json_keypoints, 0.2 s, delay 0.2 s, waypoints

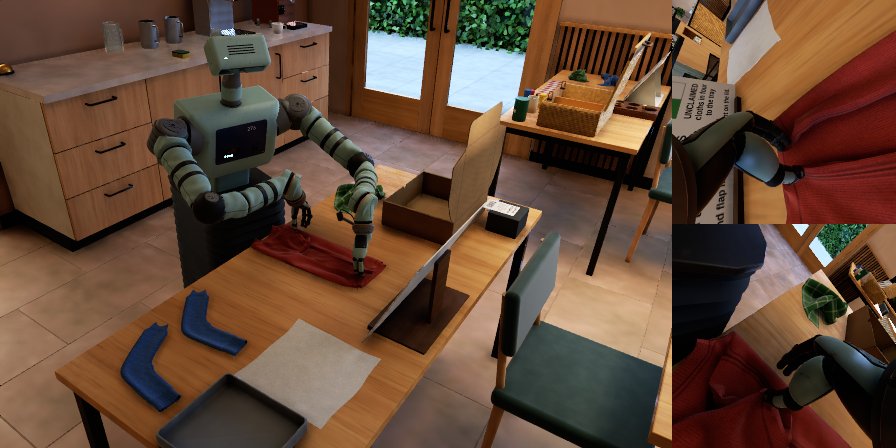R 314 96 47, 5 -15 -99, -30 94 -15, 31, tips 13 17 104, 18 62 106, 3 61 105. L 609 117 30, -8 25 -96, -67 70 24, 32, tips 13 -17 104, 18 -62 106, 4 -62 105. Base. Camera 1613 -800 968, -67 55 -50, 62 78 2
{"right": {"points": [308.5, 113.7, 165.3, 321.7, 72.1, 50.6, 306.4, 120.5, 42.8], "thumb": [12.8, 17.3, 104.4], "index": [17.5, 61.5, 105.5], "middle": [3.4, 61.1, 105.4]}, "left": {"points": [618.3, 86.8, 146.1, 591.4, 135.5, 36.7, 625.9, 99.1, 24.2], "thumb": [12.5, -17.3, 104.5], "index": [17.7, -61.5, 105.6], "middle": [3.6, -61.5, 105.5]}, "base": [0.0, 0.0, 0.000]}

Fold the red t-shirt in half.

{"right": {"points": [313.4, 117.1, 186.2, 324.1, 82.9, 68.9, 308.7, 131.5, 64.5], "thumb": [12.7, 17.5, 104.4], "index": [17.5, 62.2, 105.6], "middle": [3.4, 60.9, 105.4]}, "left": {"points": [613.1, 102.6, 165.7, 585.8, 152.5, 57.0, 620.3, 116.3, 44.0], "thumb": [12.3, -16.6, 104.6], "middle": [3.7, -61.4, 105.2]}, "base": [0.1, 0.1, -0.001]}
